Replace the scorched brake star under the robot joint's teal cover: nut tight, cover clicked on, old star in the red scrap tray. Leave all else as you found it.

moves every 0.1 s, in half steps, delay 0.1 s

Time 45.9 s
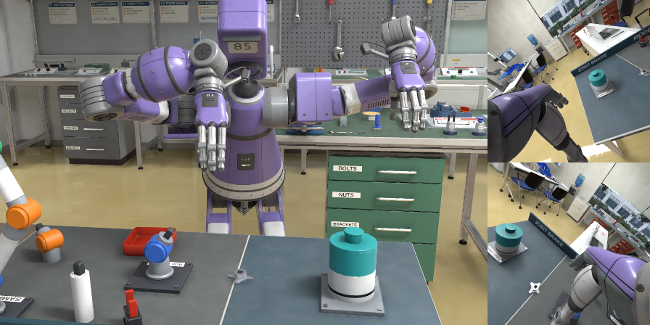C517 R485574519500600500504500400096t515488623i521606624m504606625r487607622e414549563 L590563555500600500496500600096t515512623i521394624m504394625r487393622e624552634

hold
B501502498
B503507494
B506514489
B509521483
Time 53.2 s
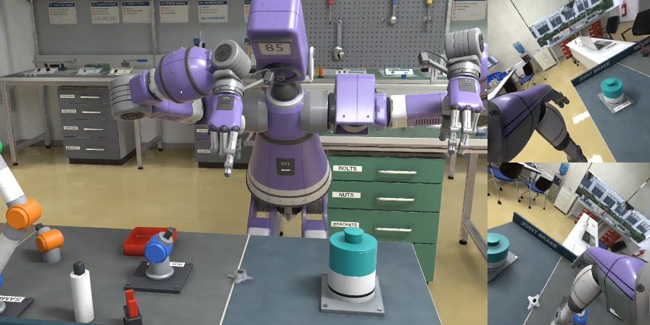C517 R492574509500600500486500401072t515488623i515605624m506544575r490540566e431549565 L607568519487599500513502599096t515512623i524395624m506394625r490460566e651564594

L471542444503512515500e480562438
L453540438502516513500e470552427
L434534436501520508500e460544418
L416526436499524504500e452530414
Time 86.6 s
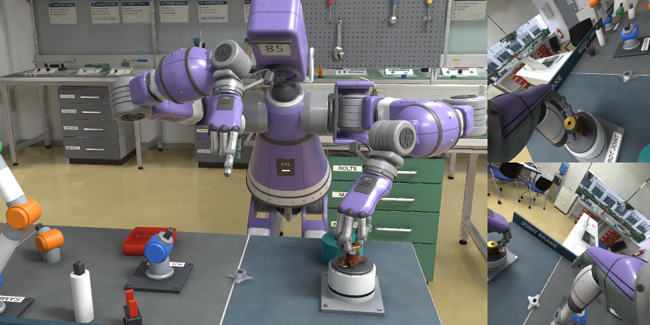C517 R492574509500600500486500401072t515488623i515605624m506544575r490540566e431550565 L551609486500600500561500579021t515472624i524435625m506436625r490460562e625560551

L498498499500400500500r500500497e461466478
L498498499500392500500
L498496499500388500500t502487497m500506498r500499498e427476459
L498496499500388500500
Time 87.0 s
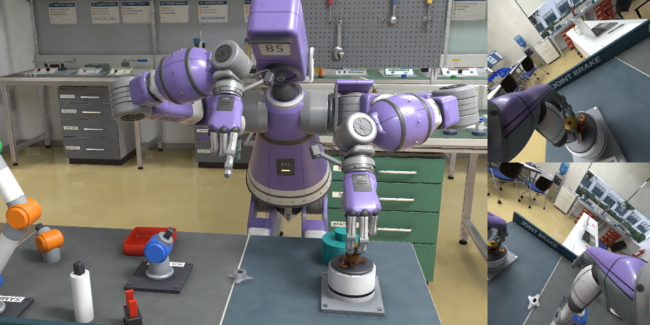C517 R492574509500600500486500401072t515488623i515605624m506544575r490540566e431550565 L551609486500600501491499600021t515472624i524436625m506436625r490460558e618553546

L498498499500386500500e404484458
L498498499501386498500t502486496i499506499m500505498r500499499
L500498500501388498500e394484470
L500498500501386498500e392472482
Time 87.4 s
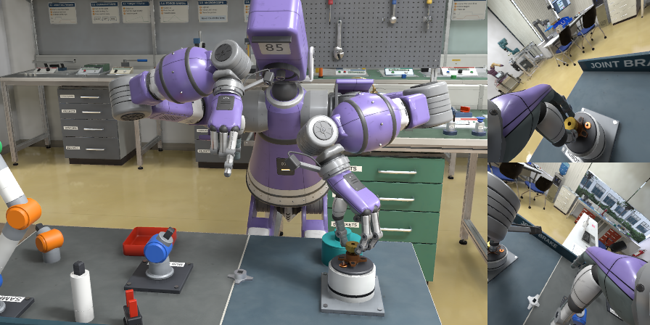C517 R492574509500600500486500401072t515488623i515605624m506544575r490540566e431550565 L551609486499600500420499560021t514472624i524436625m506436625r490459557e599551538

L500498500501388498500r499499499e391474489
L500498500501388498500e397494491
L500496500500388500500
L500496500502396501500e424532493
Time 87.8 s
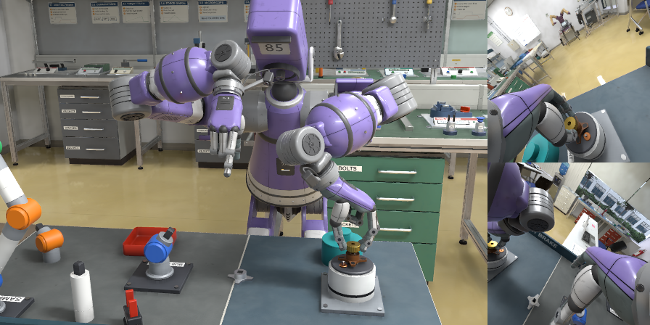C517 R492574509500600500486500401072t515488623i515605624m506544575r490540566e431550565 L551608486500600500402500482021t514472624i524436625m506435625r489458556e577547535

L500496500502430501500
L497492500
Lt504487497m500507498r500499500
hold
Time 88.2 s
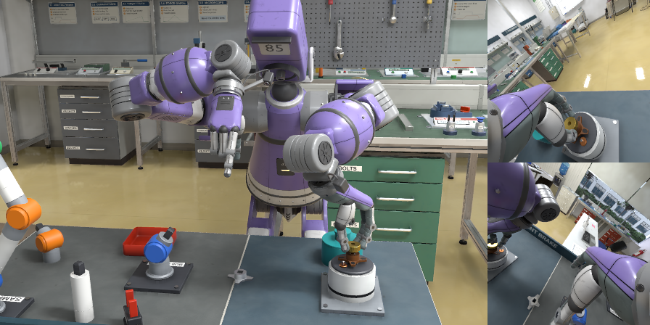C517 R492574509500600500486500401072t515488623i515605624m506544575r490540566e431550565 L551608486500600500417500444021t514471624i524435625m506435625r489457556e567551534

hold
L500494500
Lt502489497m500506497
L500498500t501495499i499503499m500502499
L500500500t500501500i500499500m500499500
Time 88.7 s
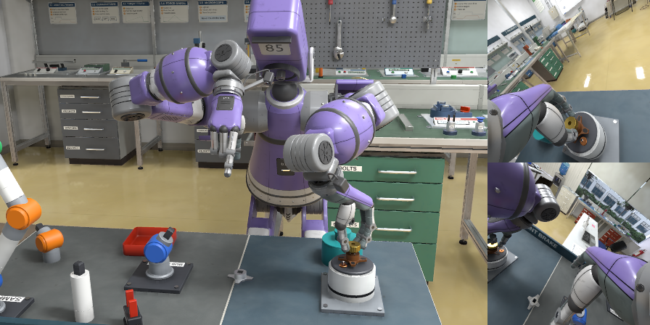C517 R492574509500600500486500401072t515488623i515605624m506544575r490540566e431550565 L551608486500600500417500444021t515471624i524435626m506435626r489457556e567551534

L500500500t500501500i500499500m500499500
L500500500500502500500t500502500i500498500m500498500
L500502500500536500500t500502500i500498500m500498500e516472506
L500502500500580500500t500504500i500496500m500495500
L502500501500606500500t500505500i500495500m500494500r500502504
L502498501500612500500r500501505e567446517
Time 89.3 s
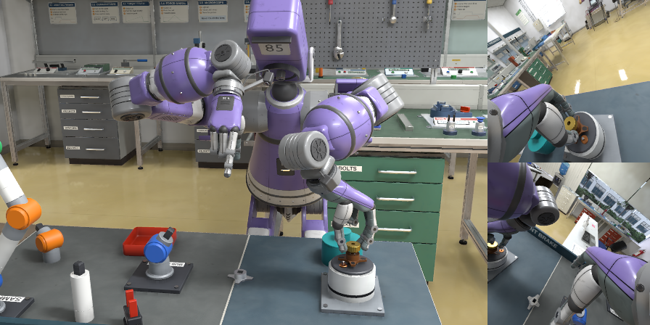C517 R492574509500600500486500401072t515488623i515605624m506544575r490540566e431550565 L551608485500600500405500470028t515475624i524432626m506432626r489457556e571546535

L499500502500612500500m500498500r500501505e581464519
L499502502502612501500r501501505e598496515
L499502502502608501500r501501505e606520514
L502500501500610500500r501501504e612528522
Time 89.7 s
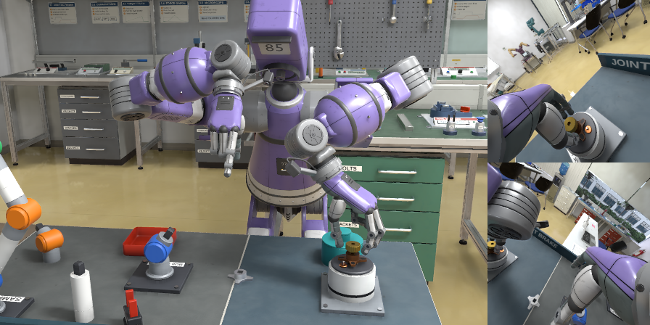C517 R492574509500600500486500401072t515488623i515605624m506544575r490540566e431550565 L551608486500600500414500551036t515478624i524428626m506427626r489458562e589539539

L502500501500612500500
L500502500500612500500r500501501
L500500500499608502500e584520540
L502502501502606501500
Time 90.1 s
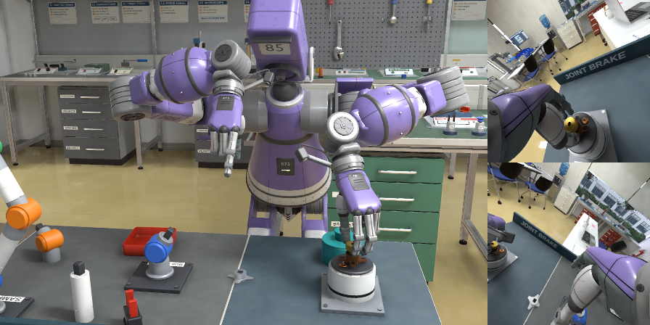C517 R492574509500600500486500401072t515488623i515605624m506544575r490540566e431550565 L551608486500600500479500598036t515478624i524428626m506427626r490459566e611545545

L502500501502598501500
L501502498500590503500
L503502497500584503500
L501502498500580500500
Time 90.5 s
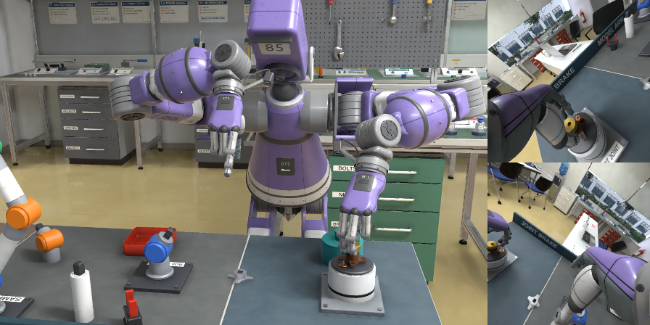C517 R492574509500600500486500401072t515488623i515605624m506544575r490540566e431550565 L551608486500600500551500586036t515479624i524428626m506427626r490460566e623550551

L500500497500582500500e496552483
Re499498502 L500500497500586500500t500496500i500506500m500505500e479566472
L501504498500598500500t500495500m500506500
L500504500500590500500i500506500m500506500
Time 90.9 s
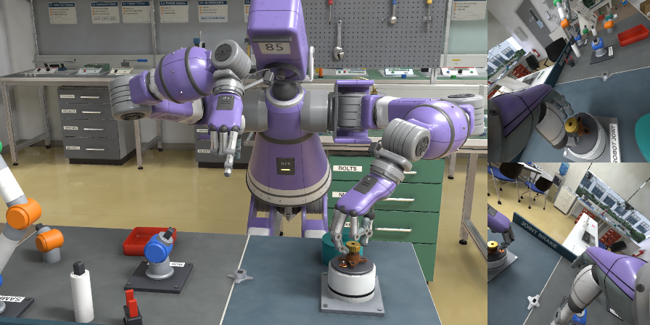C517 R492574509500600500486500401072t515488623i515605624m506544575r490540566e431549565 L551608486500600500588500548036t515478624i524428626m506427626r490460566e622561548

L499500502499554502500t500496500i500506499m500506499
L499500502500502500500t500496500m500505500
L500500500500446497500t500497499i499502499m500502499
L500500500500410497500t501492498i499503499m500502499r500500498
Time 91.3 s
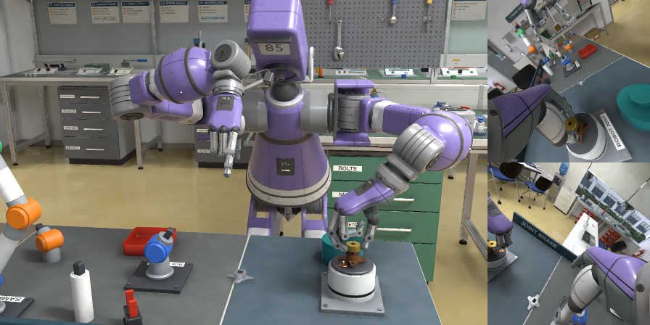C517 R492574509500600500486500401072t515488623i515605624m506544575r490540566e431549565 L551608486499600500600501503023t515474625i524436625m506436625r490460566e616565544

L502498501499402502500t502488496i499506498m500504497r500500497
L500498500499408502500t502487496m500505497
L500498500502412501500t502488497i499507498r500500497e508466512
L497498500500410500500i498508498m500506498r500500497
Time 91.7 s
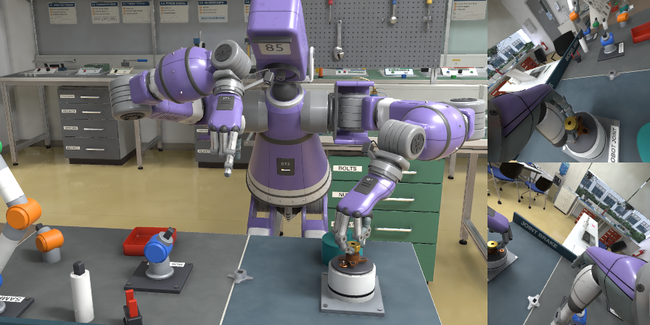C517 R492574509500600500486500401072t515488623i515605624m506544575r490540566e431549565 L551609486501600500576499565021t514472624i524435625m506436624r490460563e625561550

L497498500500406500500t502488497e476466488
L498498499499398502500r500500497
L500498500500392500500e441472465
L498498499500390500500t503487497i499507498r500499497
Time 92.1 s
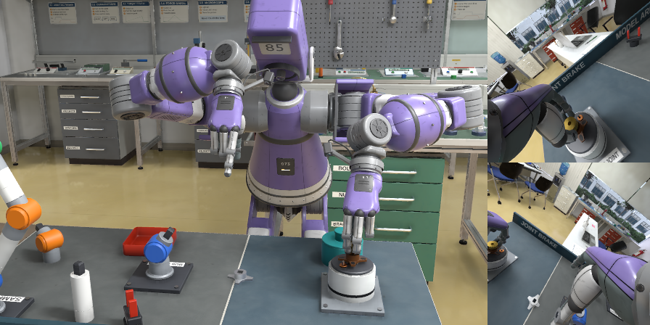C517 R492574509500600500486500401072t515488623i515605624m506544575r490540566e431549565 L551608486500600500516500599021t514472624i523436625m506436625r490460560e621554548

L498498499501386498500
L498496499501384498500e400488457
L497498500501388498500r500499499
L499498502501388498500e396480474
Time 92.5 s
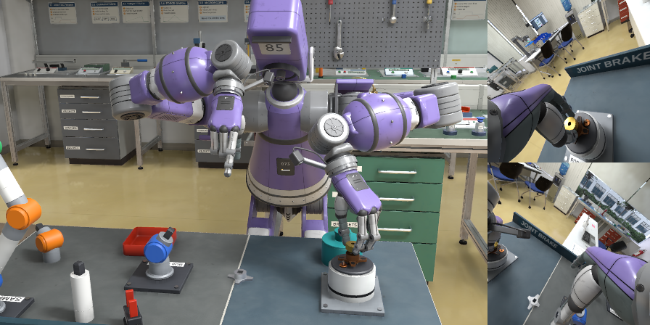C517 R492574509500600500486500401072t515488623i515605624m506544575r490540566e431549565 L551608486499600500438499579021t514473624i523436625m506437625r490459557e603551539

L499498502501386498500e388466483
L497498500501386498500r499499499e392474492
L498498499501386498500e397496494
L498496499500388500500
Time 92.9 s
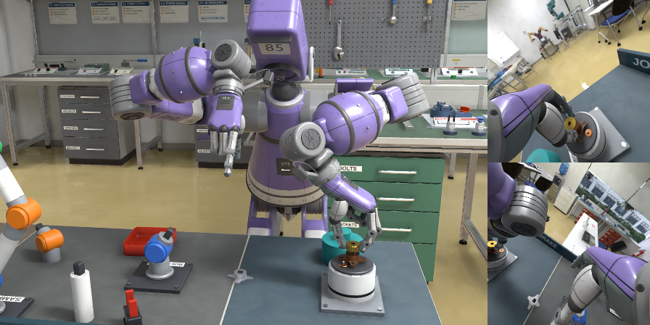C517 R492574509500600500486500401072t515488623i515605624m506544575r490540566e431549565 L551608486500600500400500507021t514472624i524436625m506437625r490458557e581546535

L498496499500402500500e427530496
L497494500502444501500
L497492500
Lt505488497
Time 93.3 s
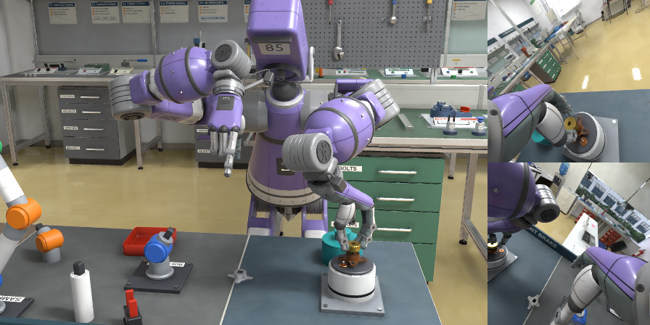C517 R492574509500600500486500401072t515488623i515605624m506544575r490540566e431549565 L551608486500600500416500445021t513472624i524436625m506436625r489457556e567551534

hold
hold
L500498500t503491498i499506499m500505498
L500500500t501497499i500502499m500502499
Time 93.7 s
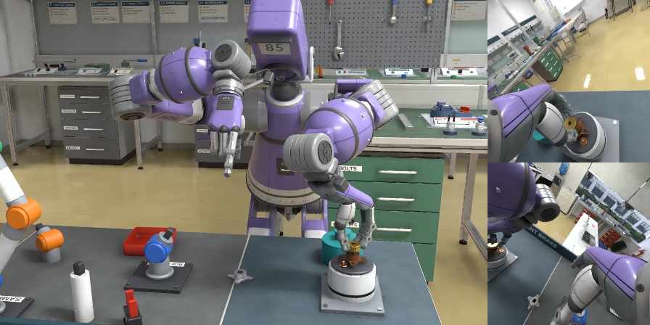C517 R492574509500600500486500401072t515488623i515605624m506544575r490540566e431549565 L551608486500600500417500444021t515472624i524436625m506436625r489457556e567551534

Lt499500500i500499500m500499500
L498500499502506501500t500501500m500498500
L498500499502544501500t500502500i500498500m500498500
L500500500502588501500t500502500i500498500m500497500e548446512
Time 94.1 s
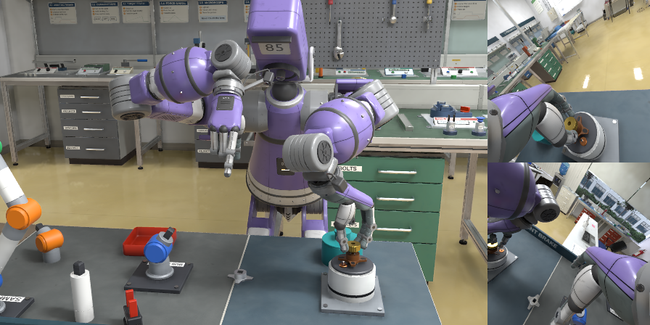C517 R492574509500600500486500401072t515488623i515605624m506544575r490540566e431549565 L551608485500600500414500449024t514473624i524434625m506434625r489457556e567551534

L500500500502608501500t500505500i500494500m500494500r500501502
L499500502500610500500m500494500r500501505
L497502503500612500500t501503500m500496500
L499500504502610501500r501501506e604498517
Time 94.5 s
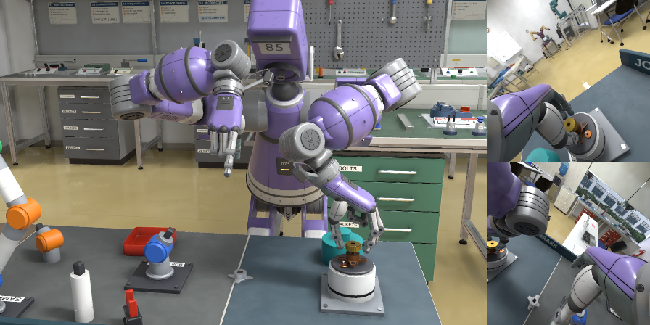C517 R492574509500600500486500401072t515488623i515605624m506544575r490540566e431549565 L551608485500600500403500526034t514478624i524429625m506428625r489458559e580540537

L500500503502610501500r501501505e613526515
L501500498500612500500r501501504
L500500500500610500500r500501503
L499500502500608500500
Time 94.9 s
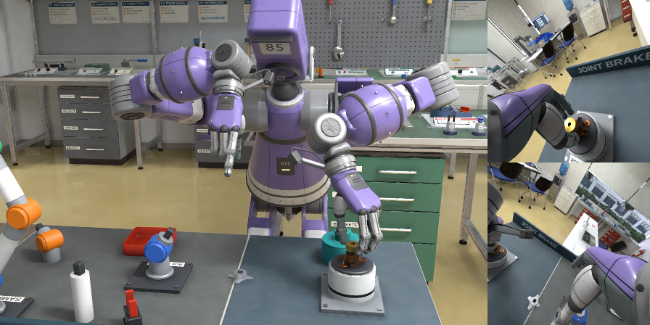C517 R493574509500600500486500401072t515488623i515605624m506544575r490540566e431549565 L551608485500600500454500589035t515478624i524428625m506427625r490460565e602542542

L502502501502610501500
L503502500502608501500e571528537
L503502500500598503500
L501500498500586503500
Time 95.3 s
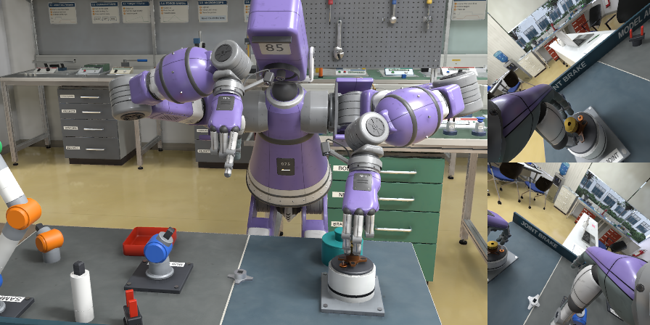C517 R492574509500600500486500401072t515488623i515605624m506544575r490540566e431549565 L551608486501600500532500595035t515478624i524428625m506427625r490460566e620547549

L501502498502582501500
L500502497500582500500
L500502497500582500500e497562482
L500502500500590500500t500495500i500505500m500505500e478580471
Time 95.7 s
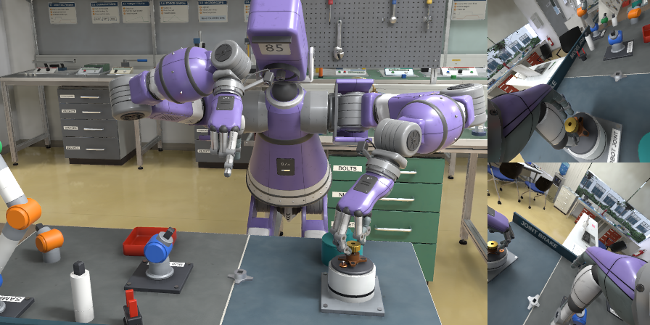C517 R492574509500600500486500401072t515488623i515605624m506544575r490540566e431549565 L551608486500600500580500559035t515478624i524428625m506427625r490460566e624554551

L503504500500602500500t500490500m500510500
L500500500499584502500t500496500i500505500m500505500
L497500500500544500500t500497500i500505500m500505500
L497500500500488497500t500500499i500501500m501500500
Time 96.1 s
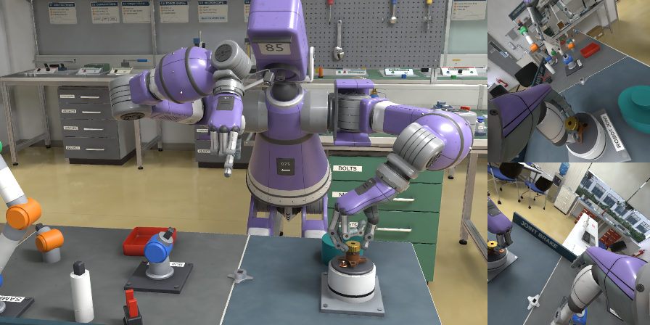C517 R492574509500600500486500401072t515488623i515605624m506544575r490540566e431549565 L551608486499600500600501501025t515473624i524433625m506434625r490460566e617566544

L500500500500436497500t500494499i500502499m500503499r500499499
L503500500500408500500t501488497i499503499m500505498r500500497
L500498500499404502500t502485496i499506498m500507497e541470532
L499498502499408502500r500500497
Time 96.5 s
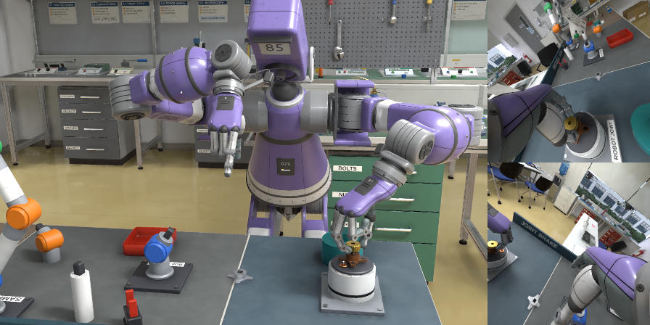C517 R492574509500600500486500401072t515488623i515605624m506544575r490540566e431549565 L551608486500600501588499547022t515472624i524434625m506435625r490460564e622565548

L497498500499410502500t502487497i499507498r500500497
L497498500500412500500r500500497e490470497
L497498500500406500500m499507498r500500497
L497498500500396500500t503487497r500499497e455470472
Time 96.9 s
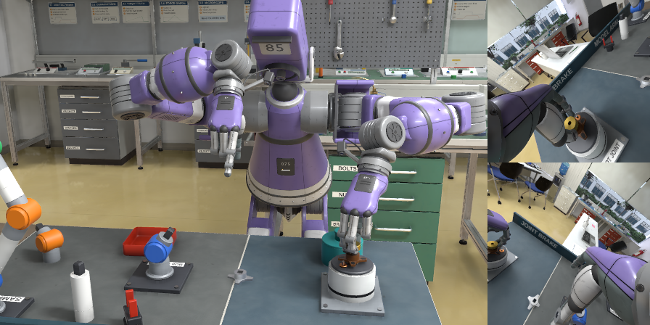C517 R492574509500600500486500401072t515488623i515605624m506544575r490540566e431549565 L551608486500600501541499591021t514472624i524435625m507436625r490460561e624558550

L498498499500390500500
L498498499500386500500e420478455
L498498499500388497500r500499498
L498498499500386497500e402488458
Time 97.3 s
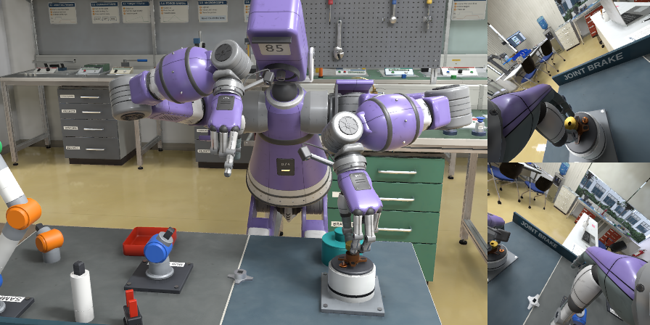C517 R492574509500600500486500401072t515488623i515605624m506544575r490540566e431549565 L551608486499600500462499592021t515472624i524435625m506437625r490459558e613553543

L497500500501390498500e400486467
L497500500501388498500t502486496i499505499m500505498r500499499e390466477
L497498500501388498500e387458488
L498496499501386498500e393476493
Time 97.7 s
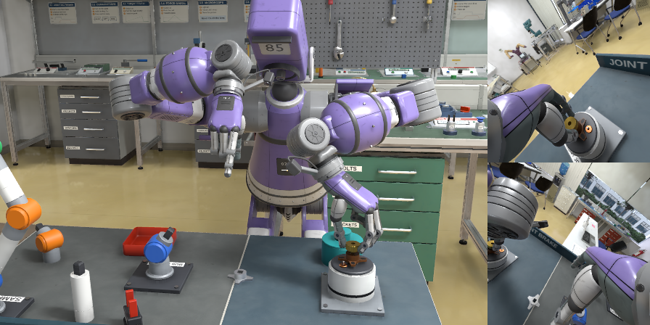C517 R492574509500600500486500401072t515488623i515605624m506544575r490540566e431549565 L551608486499600500406499535021t515472624i523435625m506437625r490458556e592549536

L498496499501384498500
L500500500501386498500e417534492
L500500500502408501500e427522496
L498494499500454500500
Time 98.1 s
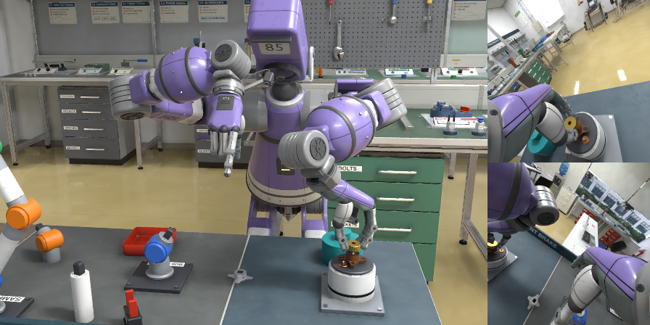C517 R492574509500600500486500401072t515488623i515605624m506544575r490540566e431549565 L551608486500600500411500455021t515471624i523435625m506436625r490457556e572550534

L500492500500486500500
L499498502502498501500
hold
hold
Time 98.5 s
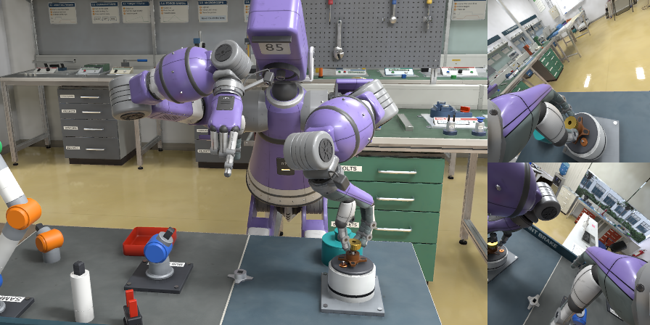C517 R492574509500600500486500401072t515488623i515605624m506544575r490540566e431549565 L551607486500600500417500444021t516471624i523435625m506436625r490457556e567550534

L500498500t500488497i499507498
hold
hold
hold
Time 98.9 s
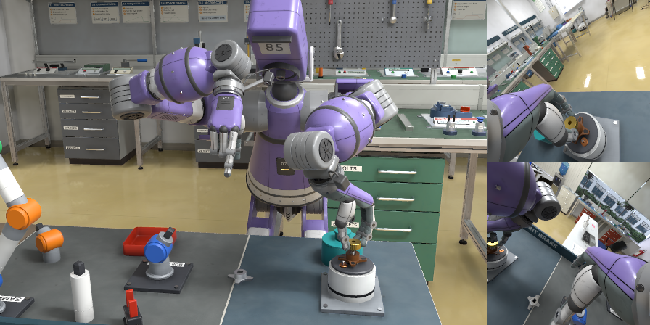C517 R492574509500600500486500401072t515488623i515605624m506544575r490540566e431549565 L551607486500600500417500444021t516471624i523435625m506436625r490457556e567551534

hold
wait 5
Lt499488497
hold
hold
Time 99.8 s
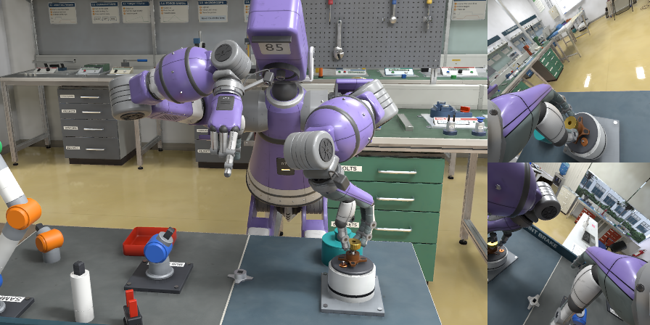C517 R492574509500600500486500401072t515488623i515605624m506544575r490540566e431549565 L551607486500600500417500444021t516471624i523435625m506436625r490457556e567550534

hold
hold
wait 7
Rt500503501i500492502 L500492500
Rt500508502i500486502 L500484500e492486503
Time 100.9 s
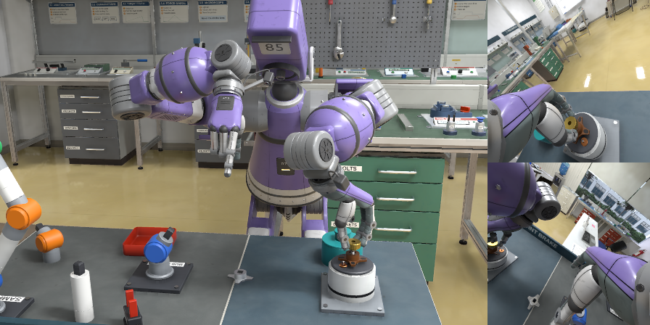C517 R492574509500600500486500401072t515488623i515605624m506544575r490540566e431549565 L551607486500600500417500444021t515472624i523435625m506436625r490457556e567551534

Rt500511501i500484501 L500472500e488476508
Rt500512501i500488500 L499468502500506500500e491468511
Rt500510500i500490500 L500478500500540500500e512454513
Rt500510500i500488500 L500492500500576500500e545452512
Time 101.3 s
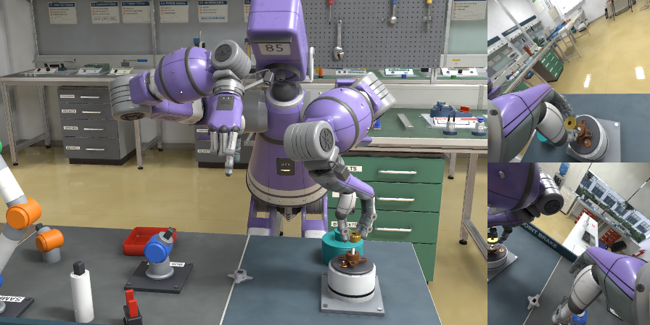C517 R492574509500600500486500401052t515499625i515588625m506544575r490540566e431549565 L551602486500600500416500446021t515472624i523435625m506436625r490457556e565546536

Rt500510500i500488500 L502500501500594500500e570462510
Rt500510500i500490500 L500498500500598500500
Rt500509500 L500498500500596500500
Rt500509500 L499498502500596500500e585488515
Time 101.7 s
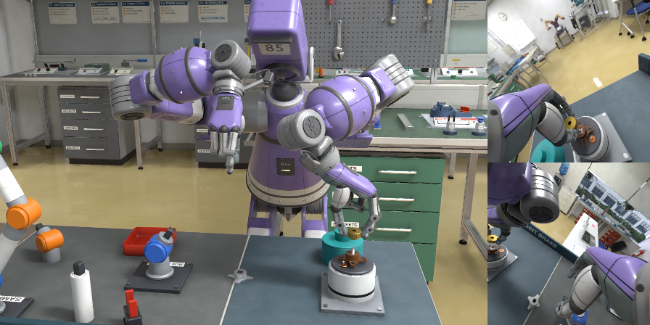C517 R492574509500600500486500401034t515510625i515575626m506543575r490540566e431549565 L551601486500600500400500507021t514471624i523435625m506436625r490457556e577537538

Rt500499500 L499500502502596501500e599514511
Rt500502499i500494499m500500499r500500499 L500502500502596501500e597526512
Rt500502500i500499500r500499500 L500502500499598502500e601536518
R503500500t500506500r500499500 L502500501499592502500
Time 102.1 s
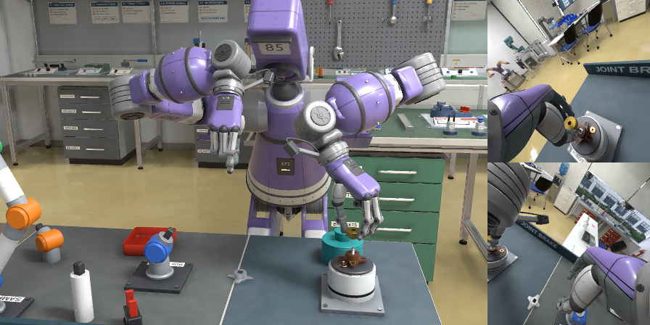C517 R492574509500600500486500401028t515515625i515572626m506543574r490540566e431549565 L551601486500600501430499571021t514471624i523435625m506436625r490457556e597538541

R515504495500496500500t500502500i499500500r500500501 L510498506500560500500
R532514488500490500500t500503500i500501500m500500501 L520498514500534500500
R554524477500482500500r500501500 L531498522500524500500
R574532469500474500500i500501500 L544498532502528501500
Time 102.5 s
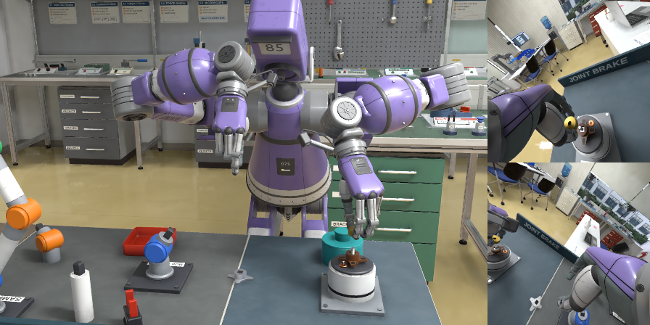C517 R496575508500600500490500401023t515520625i515571625m506543574r490540567e433550563 L553601487500600500471500596021t514471624i523435625m506436625r490457556e612542546

R588534465500472500500e554512462 L551498536502532501500e579534546
R591536464500470500500e557510464 L553498537500534500500
R592536463498470499500 L553500537500536500500
R589538463498470499500 L551498539502536501500
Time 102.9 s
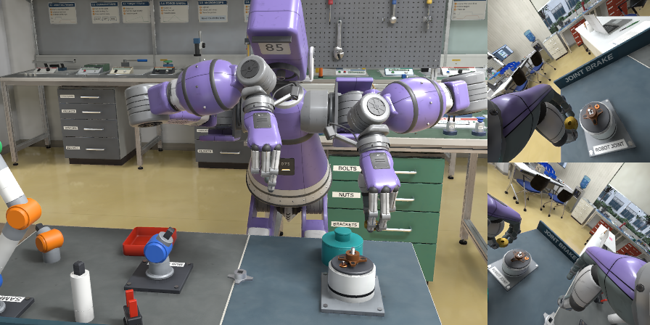C517 R514582501500600501510501401022t515521625i515572625m506543575r490541566e444553555 L563600494500600500494500600021t514471624i523435625m506436625r490457556e628548556

R589538463498470499500 L553496537502536501500e559542563
R593538461498470499500 L553496537500536500500
R592536463497470500500 L551498536501534498500
R589540463500470500500 L547498535500532500500
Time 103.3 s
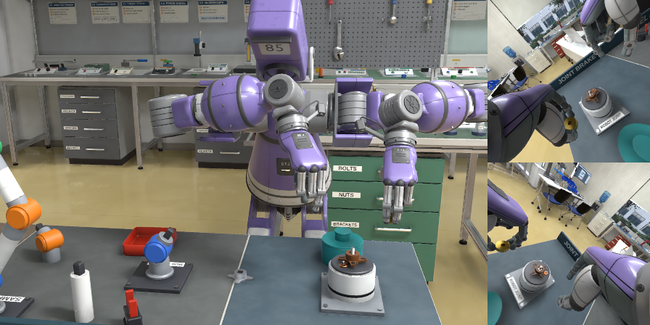C517 R533590493500600501532500405022t515521625i515572625m506543575r490541566e458558548 L574600503499600500521500598021t514471624i523435625m506436625r490457556e641556570

R574548469500470500500 L533498526500524500500
R556560477498472499500e542532494 L521498515500516500500
R530566486498476499500 L510498506
R508564494498482499500t500503500i500497500
